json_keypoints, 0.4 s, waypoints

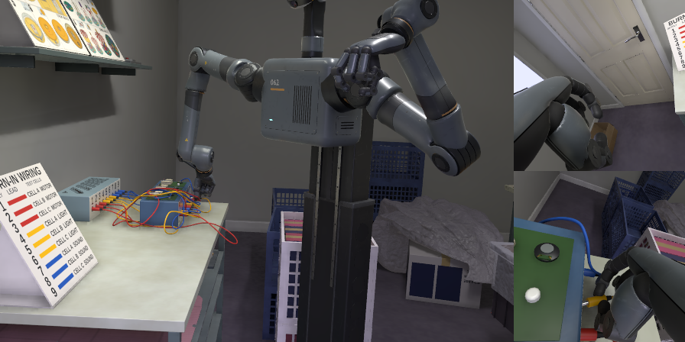R 23 -597 852, 19 -19 -96, -89 -45 -9, 0, tips 12 36 107, 24 52 109, 6 45 63, -14 43 56. L 392 440 1297, 20 -2 -98, -97 11 -20, 10, tips 18 -28 107, 26 -65 109, 6 -44 75, -13 -40 67. Base. Camera 1235 1110 1307, -66 -74 -16, -75 66 4
{"right": {"points": [0.0, -574.2, 967.8, 32.0, -592.7, 853.2, 14.3, -601.8, 851.5], "thumb": [11.8, 36.2, 106.6], "index": [24.4, 52.1, 109.1], "middle": [5.6, 45.0, 63.2], "ring": [-13.6, 43.0, 55.9]}, "left": {"points": [368.4, 443.4, 1414.7, 377.7, 442.1, 1294.1, 407.0, 438.9, 1300.1], "thumb": [17.6, -27.7, 107.3], "index": [25.6, -64.8, 108.7], "middle": [5.6, -43.9, 74.6], "ring": [-13.1, -39.7, 66.9]}, "base": [0.0, 0.0, 0.000]}

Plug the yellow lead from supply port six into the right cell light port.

{"right": {"points": [7.0, -580.3, 967.9, 38.9, -598.3, 853.1, 21.1, -607.2, 851.4], "thumb": [20.7, 55.9, 95.7], "index": [23.0, 33.8, 94.6], "middle": [5.6, 45.0, 63.1], "ring": [-13.6, 43.0, 55.8]}, "left": {"points": [368.6, 442.5, 1414.9, 377.8, 441.3, 1294.3, 407.3, 438.1, 1300.3], "thumb": [17.3, -28.1, 106.7], "index": [25.5, -65.3, 108.3], "middle": [5.6, -43.9, 74.5], "ring": [-13.4, -40.5, 66.4]}}
